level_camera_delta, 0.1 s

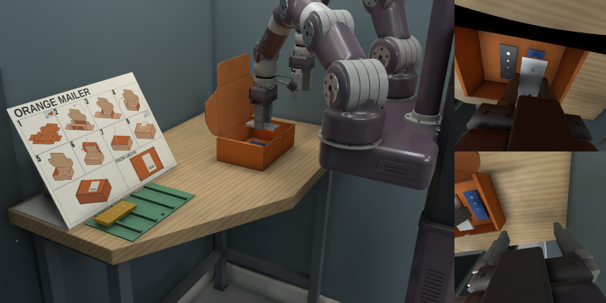R 255 421 1548, 0 100 0, 48 0 88, 94. L 117 492 1407, -1 100 -2, 51 2 86, 43. Base. Camera 582, 0 39 92, 100 -1 0

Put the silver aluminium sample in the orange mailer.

R500500500 L503548506501499500490 B500500500
